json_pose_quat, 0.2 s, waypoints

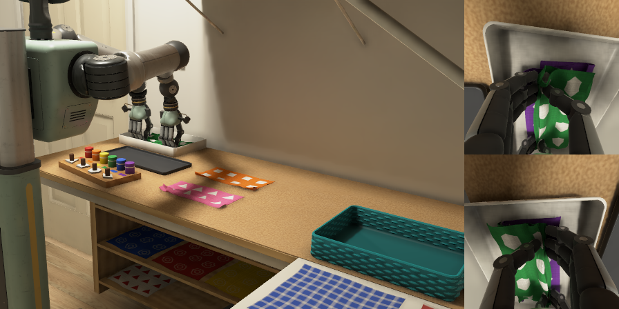R 662 -12 811, 13 -1 -99, -99 7 -13, 4, tips 0 -10 144, 23 15 147, 0 12 147, -23 15 146. L 670 158 810, 13 -1 -99, 99 -7 13, 6, tips 0 11 143, 23 -15 147, 0 -13 146, -23 -15 147. Base. Camera -978 -1268 1373, 82 49 -28, 52 -85 3
{"right": {"position": [0.662, -0.012, 0.811], "rotation": [0.043, -0.681, 0.730, -0.048], "gripper": 0.004, "thumb": [0.000, -0.010, 0.144], "index": [0.023, 0.015, 0.147], "middle": [0.000, 0.012, 0.147], "ring": [-0.023, 0.015, 0.146]}, "left": {"position": [0.670, 0.158, 0.810], "rotation": [0.048, 0.731, 0.679, 0.046], "gripper": 0.006, "thumb": [0.000, 0.011, 0.143], "index": [0.023, -0.015, 0.147], "middle": [0.000, -0.013, 0.146], "ring": [-0.023, -0.015, 0.147]}, "base": [0.000, 0.000, 0.000]}

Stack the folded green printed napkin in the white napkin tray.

{"right": {"position": [0.659, -0.011, 0.811], "rotation": [0.036, -0.681, 0.730, -0.042], "gripper": 0.025, "thumb": [0.000, -0.023, 0.145], "index": [0.023, 0.018, 0.147], "middle": [0.000, 0.019, 0.146], "ring": [-0.023, 0.018, 0.147]}, "left": {"position": [0.667, 0.159, 0.810], "rotation": [0.042, 0.731, 0.680, 0.039], "gripper": 0.026, "thumb": [0.000, 0.023, 0.145], "index": [0.023, -0.017, 0.147], "middle": [0.000, -0.019, 0.147], "ring": [-0.023, -0.017, 0.147]}}
